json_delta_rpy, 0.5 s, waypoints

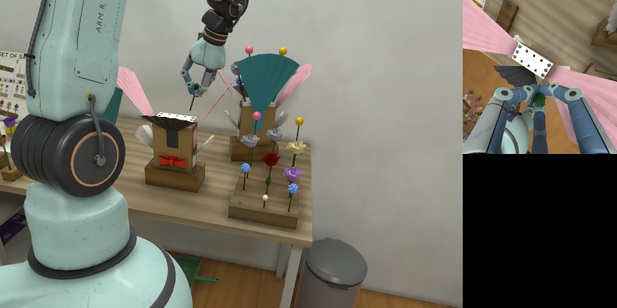R 347 -279 275, 24 22 -95, -45 -84 -31, 0, tips 0 -9 144, 7 4 143, -6 3 143. Base. Camera -524 -73 570, 83 -31 -47, -31 -95 7

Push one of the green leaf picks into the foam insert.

{"arm": {"position": {"x": 3.9, "y": 1.3, "z": -8.6}, "rotation": {"roll": 0.3, "pitch": -0.4, "yaw": -0.2}, "thumb": {"thumb_x": 0.0, "thumb_y": 5.7, "thumb_z": -2.9}, "index": {"index_x": -6.9, "index_y": -4.4, "index_z": -3.9}, "middle": {"middle_x": 5.3, "middle_y": -3.7, "middle_z": -3.2}}}
